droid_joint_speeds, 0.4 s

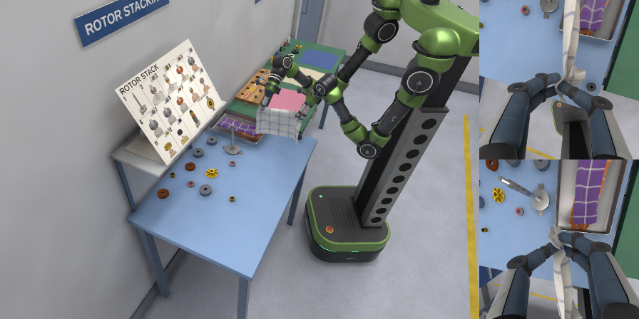R joints -8 20 110 37 -91 125, 613 -80 225, 28 9 -96, -30 -94 -17, 0, tips 0 -5 142, 12 7 144, -12 6 144. L joints -31 5 133 27 -107 110, 441 -17 226, 43 3 -90, -27 -95 -16, 0, tips 0 6 141, 12 -6 144, -12 -7 144. Torso joints 638. Base. Camera 778 1236 1153, -3 -71 -70, -100 2 2

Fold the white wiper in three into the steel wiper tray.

[0.03, -0.01, 0.01, 0.03, -0.01, -0.02, 1.00, 0.000, 0.000, 0.000, 0.000, 0.000, 0.000, 0.000, 0.000, 0.000, -0.04, 0.02, -0.02, -0.03, 0.00, 0.02, 1.00, 0.000, 0.000, 0.000, 0.000, 0.000, 0.000, 0.000, 0.000, 0.000, 0.000, 0.001, 0.006, -0.001]
